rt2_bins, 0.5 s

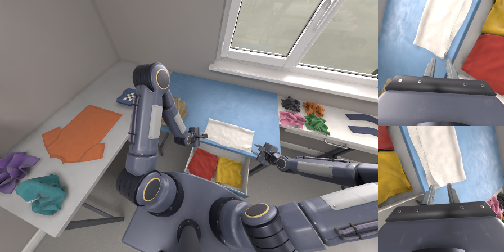R 463 -259 843, 59 34 -74, 81 -23 54, 32. L 445 75 842, 60 -31 -73, -80 -28 -53, 26. Base. Camera 41 22 1554, 53 18 -83, 32 -95 0

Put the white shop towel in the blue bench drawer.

0 147 132 157 105 166 173 164 128 127 154 137 165 168 164 128 128 128
